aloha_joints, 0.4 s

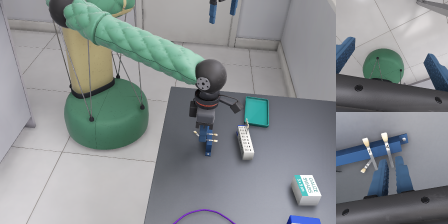R joints 93 28 -103 46 -80 82 -21, 1063 -344 52, 0 0 -100, 63 -78 0, 13. L joints 97 34 -86 101 97 -96 68, 769 68 213, 0 0 -100, 0 -100 0, 110. Torso joints 539. Camera 1541 -962 755, -56 55 -62, 68 73 3
[1.700, 0.593, -1.509, 1.769, 1.693, -1.678, 1.188, 1.00, 1.622, 0.481, -1.802, 0.807, -1.395, 1.440, -0.372, 0.11, 0.539]

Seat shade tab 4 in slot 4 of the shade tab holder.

[1.700, 0.593, -1.509, 1.769, 1.693, -1.678, 1.188, 1.00, 1.613, 0.480, -1.803, 0.806, -1.398, 1.431, -0.372, 0.11, 0.539]
